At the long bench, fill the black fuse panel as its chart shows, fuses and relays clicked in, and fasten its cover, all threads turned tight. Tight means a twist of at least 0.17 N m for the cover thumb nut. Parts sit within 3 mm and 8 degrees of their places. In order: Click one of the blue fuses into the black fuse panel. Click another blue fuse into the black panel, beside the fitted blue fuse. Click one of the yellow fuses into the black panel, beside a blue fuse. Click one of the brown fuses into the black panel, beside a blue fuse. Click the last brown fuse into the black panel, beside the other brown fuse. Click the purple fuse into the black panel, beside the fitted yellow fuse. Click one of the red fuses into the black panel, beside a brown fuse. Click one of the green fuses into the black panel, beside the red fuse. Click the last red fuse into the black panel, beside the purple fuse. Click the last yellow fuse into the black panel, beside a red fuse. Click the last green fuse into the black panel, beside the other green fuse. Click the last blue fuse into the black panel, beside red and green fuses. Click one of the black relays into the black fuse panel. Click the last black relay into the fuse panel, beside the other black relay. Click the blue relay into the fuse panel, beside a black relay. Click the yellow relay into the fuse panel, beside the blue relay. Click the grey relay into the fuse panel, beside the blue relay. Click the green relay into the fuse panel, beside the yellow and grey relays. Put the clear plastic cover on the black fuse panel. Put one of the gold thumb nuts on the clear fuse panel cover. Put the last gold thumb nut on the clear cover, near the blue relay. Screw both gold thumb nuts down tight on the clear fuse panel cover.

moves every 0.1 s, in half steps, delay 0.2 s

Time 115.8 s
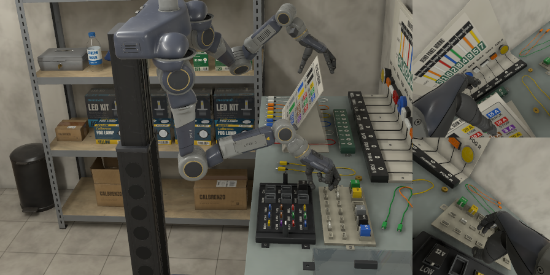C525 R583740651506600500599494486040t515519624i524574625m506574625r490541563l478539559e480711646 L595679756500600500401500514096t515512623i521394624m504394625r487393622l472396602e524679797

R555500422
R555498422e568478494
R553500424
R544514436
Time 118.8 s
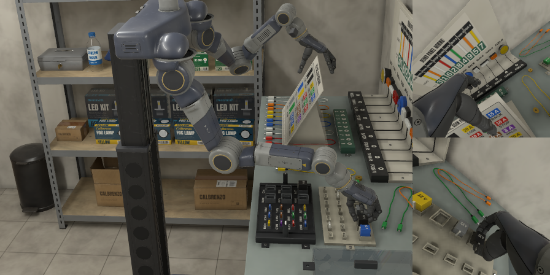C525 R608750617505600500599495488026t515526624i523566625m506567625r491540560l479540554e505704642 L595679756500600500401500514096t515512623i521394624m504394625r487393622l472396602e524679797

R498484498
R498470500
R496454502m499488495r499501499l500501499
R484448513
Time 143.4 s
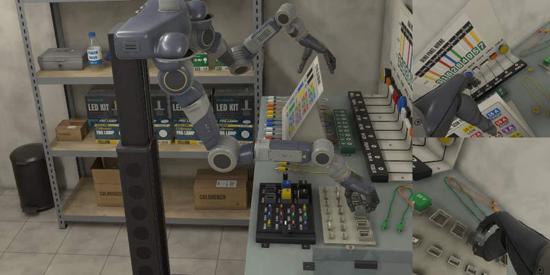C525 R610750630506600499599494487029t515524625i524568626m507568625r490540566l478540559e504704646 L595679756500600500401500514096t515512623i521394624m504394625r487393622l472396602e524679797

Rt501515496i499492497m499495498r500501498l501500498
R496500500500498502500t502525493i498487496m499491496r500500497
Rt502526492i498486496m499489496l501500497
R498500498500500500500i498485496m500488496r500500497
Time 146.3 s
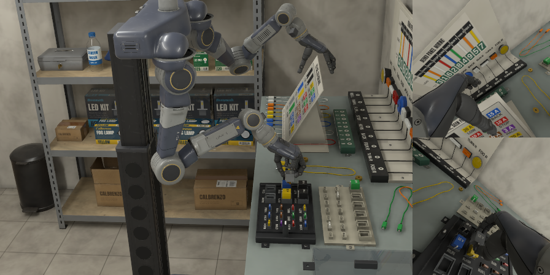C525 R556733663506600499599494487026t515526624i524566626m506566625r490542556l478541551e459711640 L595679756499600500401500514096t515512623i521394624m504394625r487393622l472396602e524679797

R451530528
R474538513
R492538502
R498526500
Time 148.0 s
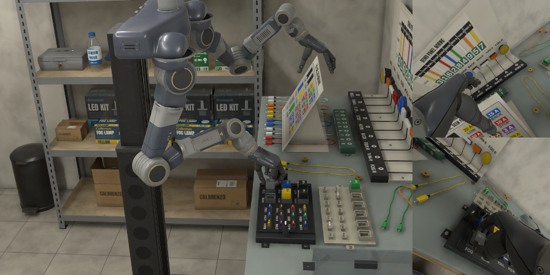C525 R543746672506600500599494486025t515526624i524566625m507567624r490543556l478541551e448707633 L594679757500600500401500514096t515512623i521394624m504394625r487393622l472396602e524679797

hold
R496510498t503525492i498486496m499489496
R498502498500500500500t501509498i499495499m499496499
R498498498t500499500i500501500m500501500
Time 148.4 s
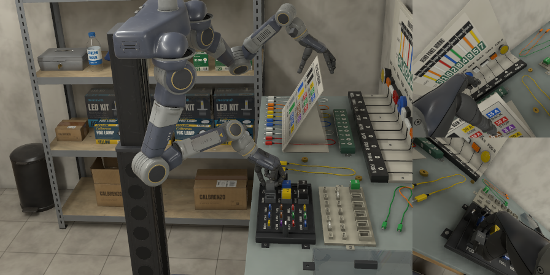C525 R543747672506600500599494485025t515527624i524566626m507567624r490543556l478541551e447707633 L595679757500600500401500514096t515512623i521394624m504394625r487393622l472396602e524679797

R498492498t500498500i500502500m500502500
R498480498t500497500i500503500m501503500
R504470500t500497500i500504500m500504500
R522470499t500494500i500506500m500506500r500498504l500500503
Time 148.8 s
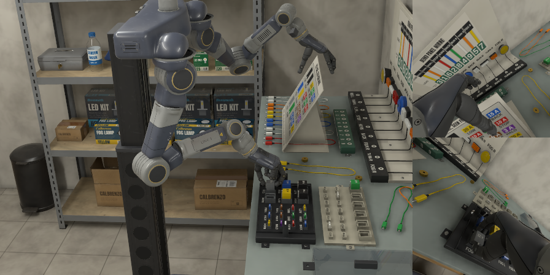C525 R543746671506600500599494485029t515524624i524568626m507569625r490543556l478541551e447707633 L595679756499600500401499514096t515512623i521394624m504394625r487393622l472396602e524679797

R546474498500498500500t500496500m499504500l500499503
R574486499r500498507l501498506
R594494499r500499505l500499504
R602498496500500500500r500500504l500500503
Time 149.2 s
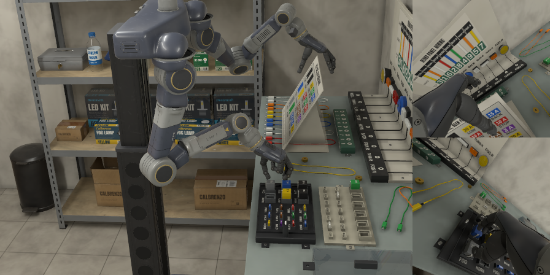C525 R550740671506600500599494486040t515519624i524574626m507574625r490541559l478541553e453709636 L595679756500600500401500514096t515512623i521394624m504394625r487393622l472396602e524679797

R602498496r500500502l500500502
R602498496500498500500r500500502
R604498496t500501500r500500502
R604498496l500500501
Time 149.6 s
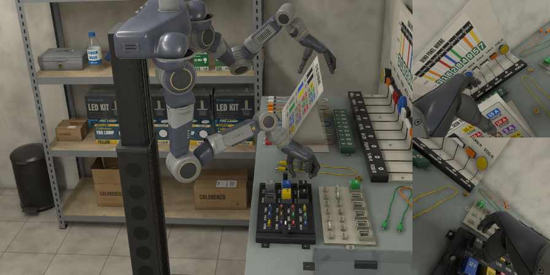C525 R573740671506600500599494486041t515519624i524574626m507574625r490541564l478540558e471712644 L595679756500600500401500514096t515512623i521394624m504394625r487393622l472396602e524679797

R604498496r500500501e589478531
R602500498
R600502499
R588510495500500498500l501499501
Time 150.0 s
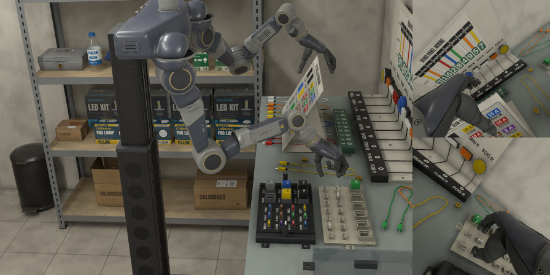C525 R596740671505600500599495487040t515519624i524574626m507574625r490540566l478540559e492709651 L595679756500600500401500514096t515512623i521394624m504394625r487393622l472396602e524679797

R568524498
R536536499500498498500
R510540498
R498532498
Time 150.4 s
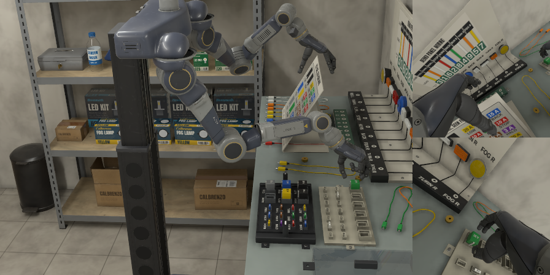C525 R614744671505600500599495487040t515519624i524574626m507574625r490540566l479539560e508701654 L595679757500600500401500514096t515512623i521394624m504394625r487393622l472396602e524679797

R496518498
R496506498
hold
hold
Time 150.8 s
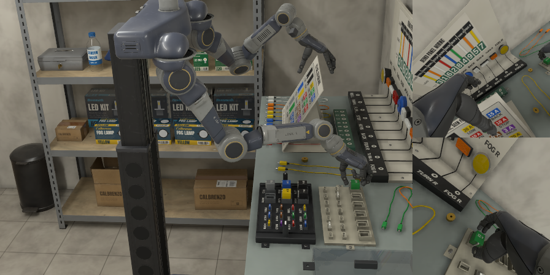C525 R615749671505600500599495488040t515519624i524574626m507574625r490540566l479539560e509701654 L595679756500600500401500514096t515512623i521394624m504394625r487393622l472396602e524679797

hold
Rt500505500i500494499m500496500
R498500498
Ri500494500m500496500
Rt500504500i500496500m500496500
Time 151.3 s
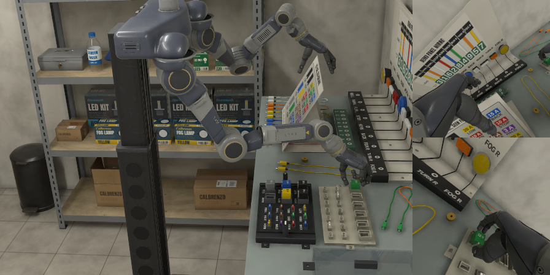C525 R615750670505600500599494488036t515522624i524572625m506573625r490540566l479539560e509701654 L595679756499600500401500514096t515512623i521394624m504394625r487393622l472396602e524679797

Rt500504500i500496500m500496500
Rt500499500i499500500m500496500
Rt500501500i500499500m499500500
Rt501511498i499495499m500497499r500500499l500500499
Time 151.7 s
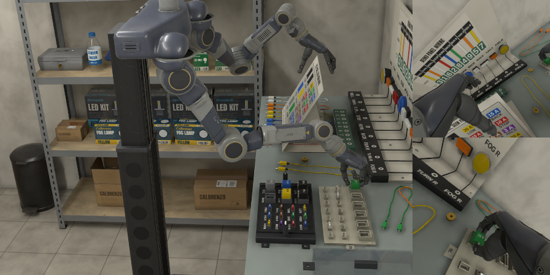C525 R615750670506600500599494488029t515525625i524568625m507568625r490540566l479539560e509701654 L595679757500600500401500514096t515512623i521394624m504394625r487393622l472396602e524679797

Rt502522494i499490497m500493497r500500497l500500497
Rt502527491i498487496m500489495l501500497
Rt502524492r500500497
Rt502525492i498486496m499488496r500500497l501501497
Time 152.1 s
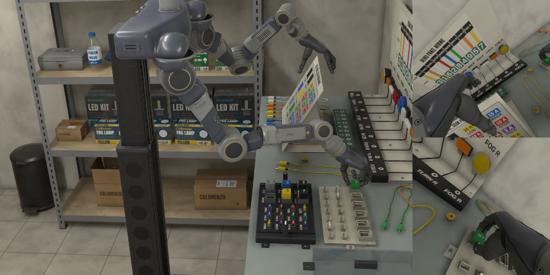C525 R615750670505600500599495488027t515526624i524567625m506568625r490540565l479539559e509701654 L595679756500600500401500514096t515512623i521394624m504394625r487393622l472396602e524679797

hold
Rr500500497
Rr500500497l500500498
hold
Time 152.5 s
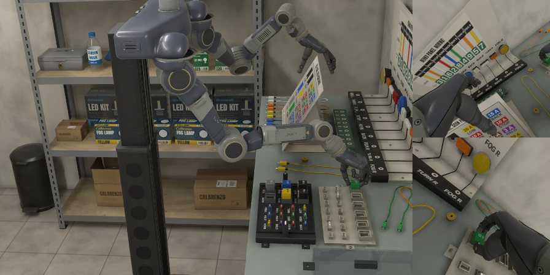C525 R615750670505600500599495488026t515527624i523567625m506567625r490540561l479540555e509701654 L595679757500600500401500514096t515512623i521394624m504394625r487393622l472396602e524679797

R498494498r500501497l500500498
R496484500
R498468500
R498452498r499501499l500501499
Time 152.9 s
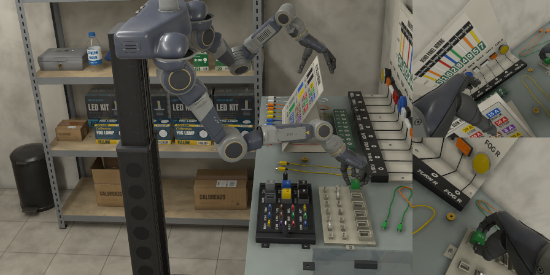C525 R615749670505600500599495488026t515527624i523567625m506567625r491540558l479540553e509701654 L595679756500600500401500514096t515512623i521394624m504394625r487393622l472396602e524679797

R486440496
R466434493
R440448488r500501499l500501499
R411474483
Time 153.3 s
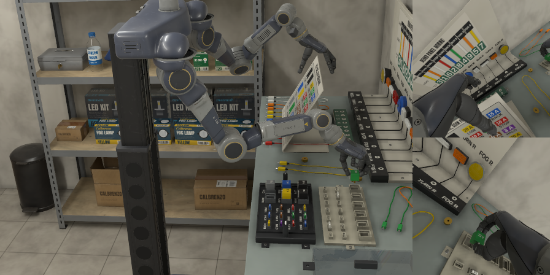C525 R614740670506600500599494488026t515527624i523567625m506567625r490542557l479541552e509701654 L595679757499600500401500514096t515512623i521394624m504394625r487393622l472396602e524679797

R393494480
R387500480
R387500480
R389502480
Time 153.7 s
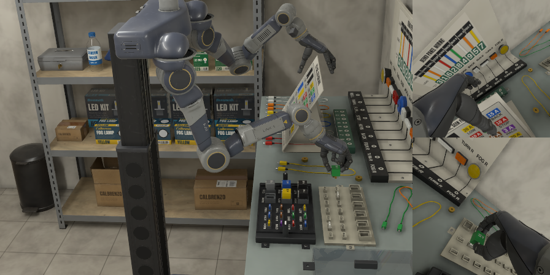C525 R594733667506600500599494488026t515527624i523567625m506567625r490542556l478542551e495708651 L595679756499600500401499514096t515512623i521394624m504394625r487393622l472396602e524679797

R389502480
R389502480
R389500480
R387500480
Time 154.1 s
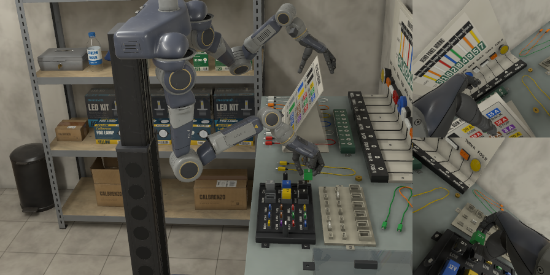C525 R570733663506600500599494488026t515527624i523567625m506567625r490542556l478542551e473712645 L595679756499600500401499514096t515512623i521394624m504394625r487393622l472396602e524679797

R395506482
R409518483
R436530488
R466542493
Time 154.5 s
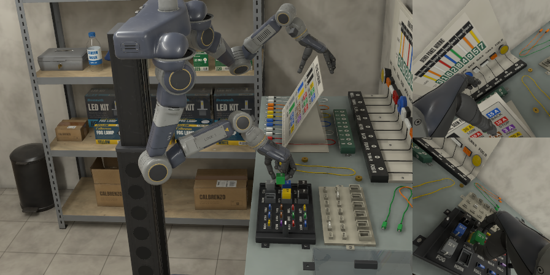C525 R547734659506600500599494488026t515527624i523567625m506567625r490542556l478542551e450709638 L595679756499600500401500514096t515512623i521394624m504394625r487393622l472396602e524679797

R488540498500500502500
R496528498
R498512498
R498504498t501525492r500501500
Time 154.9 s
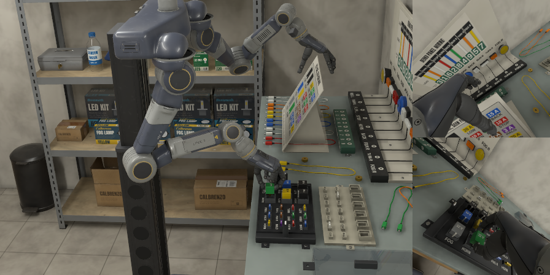C525 R541742658505600500599495488026t515527624i523567625m506567625r490542556l478542551e439704634 L595679756499600500401500514096t515512623i521394624m504394625r487393622l472396602e524679797

hold
hold
hold
hold
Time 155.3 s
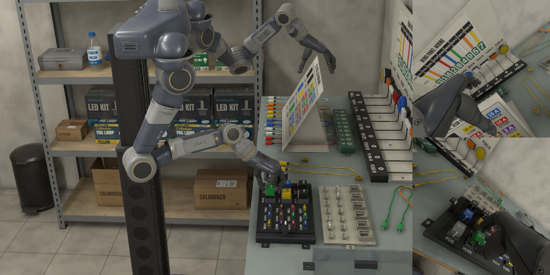C525 R541743658505600500599495488026t514527624i523567625m506567625r490543556l478542551e439704634 L595679756500600500401500514096t515512623i521394624m504394625r487393622l472396602e524679797

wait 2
R500500498
hold
R498500498
hold
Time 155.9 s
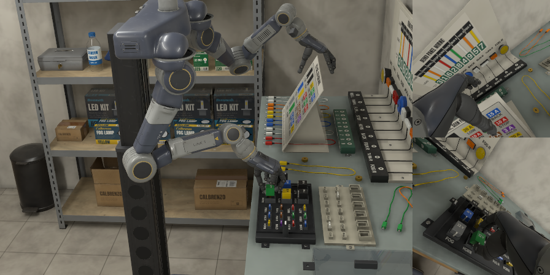C525 R541743658505600500599495488026t514527624i523567625m506567625r490543556l478542551e439704634 L595679756500600500401500514096t515512623i521394624m504394625r487393622l472396602e524679797

Rt503529490i499485496m500486495
R498504498t503532488i498483495m499485494
R496508500t503532487m499484494
R496514498500502500500
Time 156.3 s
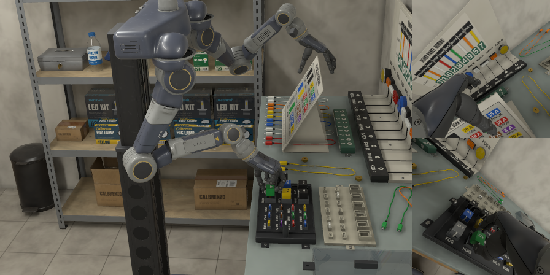C525 R541743658505600500599495488025t514527624i524567625m506567625r490543556l478542551e439704634 L595679756499600500401500514096t515512623i521394624m504394625r487393622l472396602e524679797

R494518498
R494520498500502500500
R492524498
R492526496498504502500e498500492
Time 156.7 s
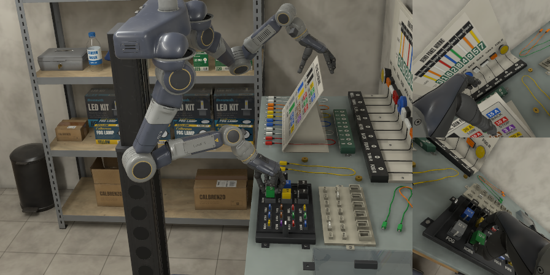C525 R541745658506600500599494487025t514527624i523567625m506568625r490543556l478542551e438704634 L595679756500600500401500514096t515512623i521394624m504394625r487393622l472396602e524679797

R492526496
R492520496
hold
hold
